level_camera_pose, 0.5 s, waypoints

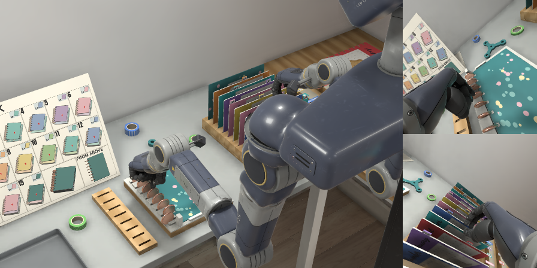R 260 1067 1504, -11 98 15, -58 -19 79, 4, tips 15 37 125, 24 56 125, 6 56 125, -10 40 66, -21 39 60. L -94 1178 1266, 0 100 0, 59 0 -81, 0, tips 21 -44 80, 17 -46 124, 6 -44 75, -10 -40 66, -22 -38 60. Base. Camera 2049, 2 62 78, 100 -3 0
R565767626489598515442481579004t500500500i500500500m500500500r500500500l500500500 L477795567500600500559500419000t500500500i500500500m500500500r500500500l500500500 B500500500

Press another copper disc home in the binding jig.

L477794567500600500559500419000i500498500l500499500
